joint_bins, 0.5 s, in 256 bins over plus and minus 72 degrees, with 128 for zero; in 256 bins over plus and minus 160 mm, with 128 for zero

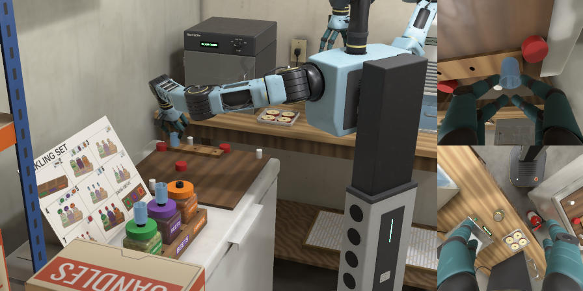R joints -8 133 37 119 -41 88 136, 348 -219 358, 0 0 -100, 0 100 0, 112, tips 19 -66 131, 19 66 131, -19 66 131, -19 -66 131. L joints 68 54 -71 65 -82 71 32, 588 334 78, 18 -37 -91, 90 43 0, 28, tips 19 22 130, 19 -22 131, -19 -10 127, -19 10 127. Torso joints 734. Base. Camera -1202 1355 905, 76 -51 -40, -56 -83 0

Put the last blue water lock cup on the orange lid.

128 128 128 128 128 128 128 255 128 128 128 128 128 128 128 128 128 128 128 128 130 153 133 156 134 137 132 29 128 128 128 128 128 128 128 128 128 128 128 128 128 128 128 128
